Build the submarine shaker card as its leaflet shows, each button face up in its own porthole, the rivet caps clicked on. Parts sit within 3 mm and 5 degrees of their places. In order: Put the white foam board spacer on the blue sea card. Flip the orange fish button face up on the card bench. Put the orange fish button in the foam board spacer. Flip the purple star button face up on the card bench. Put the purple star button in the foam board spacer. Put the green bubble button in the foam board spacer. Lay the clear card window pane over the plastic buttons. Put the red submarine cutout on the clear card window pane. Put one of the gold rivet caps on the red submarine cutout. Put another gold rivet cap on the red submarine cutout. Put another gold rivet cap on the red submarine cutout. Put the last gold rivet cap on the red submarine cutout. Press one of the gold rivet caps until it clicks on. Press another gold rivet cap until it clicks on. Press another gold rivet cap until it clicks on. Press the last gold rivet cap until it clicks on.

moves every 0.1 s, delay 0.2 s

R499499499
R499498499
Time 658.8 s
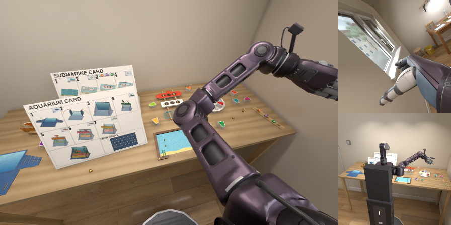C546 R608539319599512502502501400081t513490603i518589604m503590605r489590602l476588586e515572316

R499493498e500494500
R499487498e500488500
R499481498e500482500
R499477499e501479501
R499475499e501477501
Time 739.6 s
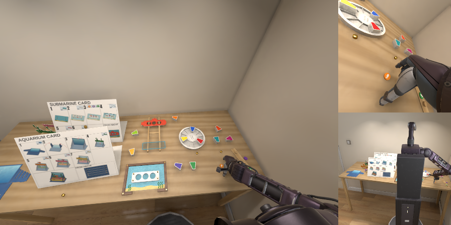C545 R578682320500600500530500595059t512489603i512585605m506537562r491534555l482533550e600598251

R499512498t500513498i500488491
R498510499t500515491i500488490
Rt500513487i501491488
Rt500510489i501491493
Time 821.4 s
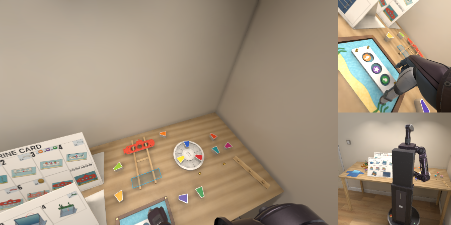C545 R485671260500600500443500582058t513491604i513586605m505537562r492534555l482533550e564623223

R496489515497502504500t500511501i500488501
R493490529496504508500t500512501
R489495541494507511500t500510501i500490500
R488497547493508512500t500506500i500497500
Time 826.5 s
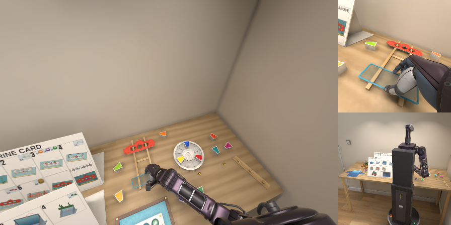C545 R470675304457589485466500594023t513513605i513562606m505537555r492534551l483533546e553629252

R503477472
R504481463
R505487457499500500500t500510498i501491498r500501499
R505494456t501512498i502489498m500501499l500501499e512495466
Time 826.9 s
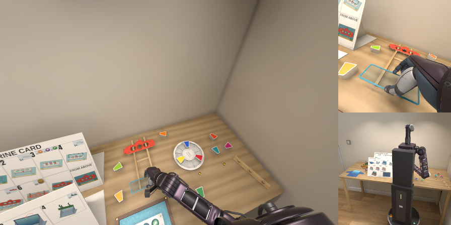C546 R471667296457589485466500594024t513513605i512562605m505537555r491534550l482534544e555629246

R505498456t501513498i502488498r500501498e511493465
R504500455t501508499i501492499e510491463
R503502455
R502507458
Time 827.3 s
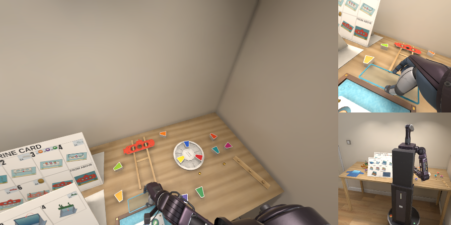C545 R474664278457589484467501594024t513513605i513562606m505538554r492535548l482535544e559627232

R501513462t500508499m500500501r500500501
R501516469
R500515480
R500511490499500500500
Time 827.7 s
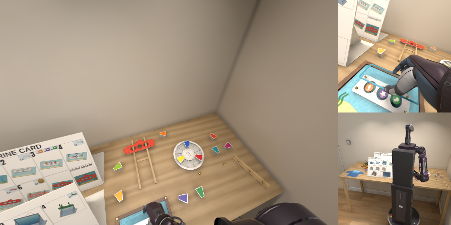C545 R475667261457589484466501594024t513513605i513562606m505538554r492535548l482535543e562622217

R499506497
R499502500
hold
hold
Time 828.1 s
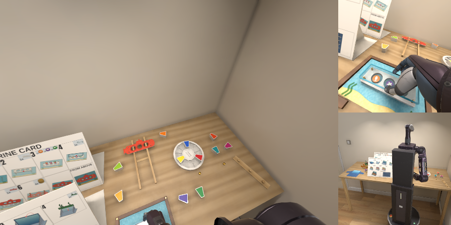C545 R475671257457589484467501594024t513513605i513562606m505538555r492535549l482535543e562620212

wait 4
R500501500500500501500
R501501500499500503500
R501502501499501503500
R500504501
R499505500
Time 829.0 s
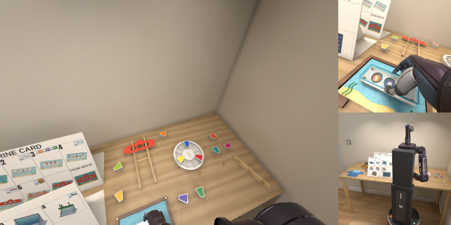C545 R476671257455587483466501594024t513513605i513562606m505538555r492535549l482535543e563620213

R498504501
R498504501
R499504501
R499504501
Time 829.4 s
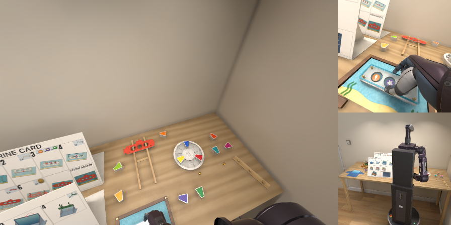C545 R476673257454587483467501594024t513513605i513562606m505538555r492535549l482535543e562620213

R499504501
R499504500
hold
hold
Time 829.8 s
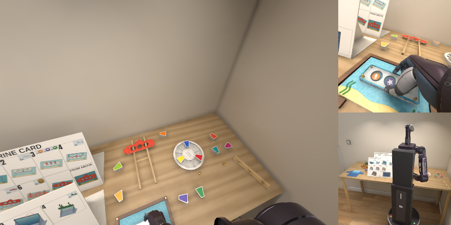C545 R475675257454587483467501594024t513513605i513562606m505538555r492535549l482535543e562620213

hold
Rt500507499i500494498m500499501r500500501l500500501
Rt500503500i500499500m500499503l501499503
Rt500499500i500505500m500500505r500499506l501498504
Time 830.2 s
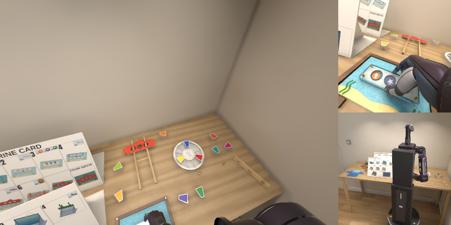C545 R476675257454587483467501594024t513513605i513562606m505538555r492535549l482535544e562620213

Rt500497500i500507500m500500505l500499503
Rt500496500m500500505
Rl500500501
Rt500499500r500500501l500500501
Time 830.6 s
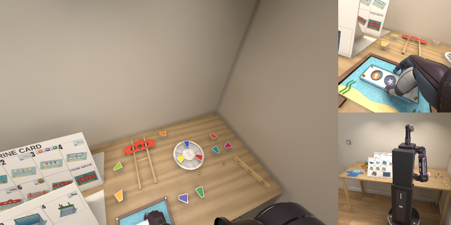C545 R476675257454587483467501594028t512512605i512567605m505537560r492534554l482533548e562620213

Rl500500501
Rl500500501
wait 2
R498490507t500488500i500512500l501500501
R496480516t500480499i500519499
R492483532i500517498
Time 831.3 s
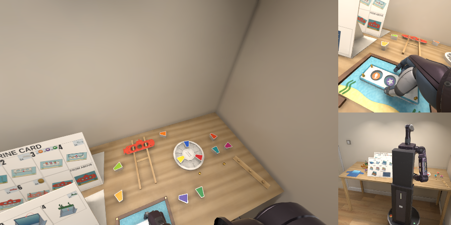C545 R476675257454587483467501594031t512509605i512569605m505537563r492534555l482533549e562620213

R489491546e494517543
R487496554e491517550
R487497554499499501500
R487497554
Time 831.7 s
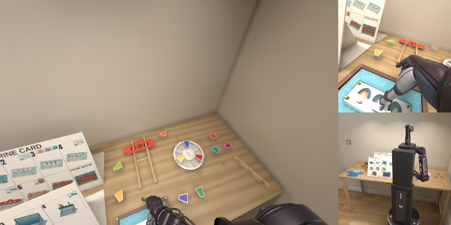C545 R473669271454587483467501594059t512490603i512587604m505537563r492534555l482533550e561625223

R488497553
R488498552
R488497553
R488497553501500501500
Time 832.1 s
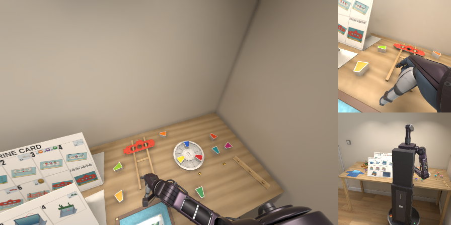C545 R468668293453586482466501594059t512490603i512587605m505537563r492534555l482533550e556629243

R488497552
R488497552
R488497553
R488497552
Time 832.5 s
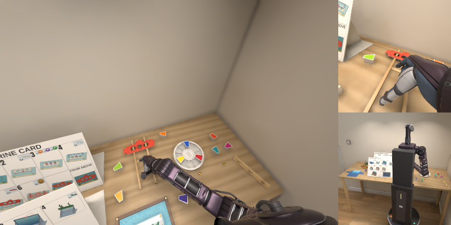C546 R463667315452586482466501594059t512490603i512587605m505537563r492534555l482533550e549628261

R488498552e481483542
R488498550
R490499545
R492501534500500501500
